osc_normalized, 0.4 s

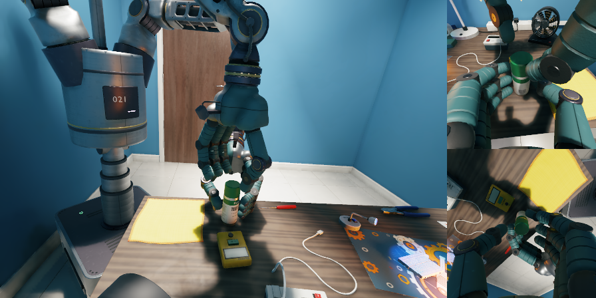R 808 -2 909, 0 -1 -100, -100 8 0, 73, tips 0 -52 232, 37 49 234, 0 49 234, -37 49 234. L 801 19 808, 59 -70 -41, -77 -64 0, 47, tips 0 38 232, 37 -37 234, 0 -37 234, -37 -37 234. Camera 1107 -400 1161, -60 72 -34, 74 66 9

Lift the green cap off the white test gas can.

[0.000, 0.003, -0.027, 0.000, 0.000, 0.000, 0.28, 0.000, 0.000, 0.000, 0.000, 0.000, 0.000, 0.000, 0.000, 0.000, 0.000, 0.000, 0.000, 0.000, 0.001, 0.000, 0.000, 0.000, 0.000, 0.55, 0.000, 0.005, 0.001, 0.000, 0.030, 0.000, 0.000, -0.007, 0.000, 0.000, 0.030, 0.000]
